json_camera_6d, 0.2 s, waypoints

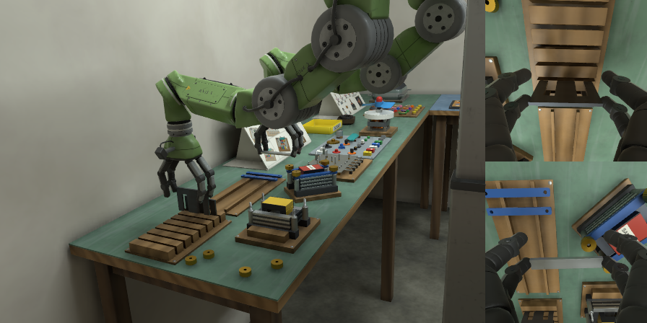R 110 -35 1284, 7 96 28, 87 8 -49, 91, tips 18 -54 146, 18 53 146, -18 54 146, -18 -54 146. L -137 77 1061, 7 96 28, -86 -8 50, 84, tips 18 50 146, 18 -50 147, -18 -54 146, -18 54 146. Base. Camera 464, -7 -96 -28
{"right": {"position": [0.110, -0.035, 1.284], "rotation": [0.494, -0.280, 0.824, 0.867, 0.082, -0.492], "gripper": 0.091, "thumb": [0.018, -0.054, 0.146], "index": [0.018, 0.053, 0.146], "middle": [-0.018, 0.054, 0.146], "ring": [-0.018, -0.054, 0.146]}, "left": {"position": [-0.137, 0.077, 1.061], "rotation": [-0.500, 0.279, -0.820, -0.863, -0.082, 0.498], "gripper": 0.084, "thumb": [0.018, 0.050, 0.146], "index": [0.018, -0.050, 0.147], "middle": [-0.018, -0.054, 0.146], "ring": [-0.018, 0.054, 0.146]}, "base": [0.000, 0.000, 0.000]}

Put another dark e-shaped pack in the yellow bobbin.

{"right": {"position": [0.110, -0.035, 1.284], "rotation": [0.494, -0.280, 0.824, 0.867, 0.083, -0.491], "gripper": 0.091, "thumb": [0.018, -0.054, 0.146], "index": [0.018, 0.054, 0.146], "middle": [-0.018, 0.046, 0.147], "ring": [-0.018, -0.047, 0.147]}, "left": {"position": [-0.106, 0.031, 1.041], "rotation": [-0.139, 0.288, -0.947, -0.988, 0.030, 0.154], "gripper": 0.085, "thumb": [0.018, 0.052, 0.146], "index": [0.018, -0.051, 0.147], "middle": [-0.018, -0.045, 0.146], "ring": [-0.018, 0.044, 0.146]}, "base": [0.000, 0.000, 0.000]}
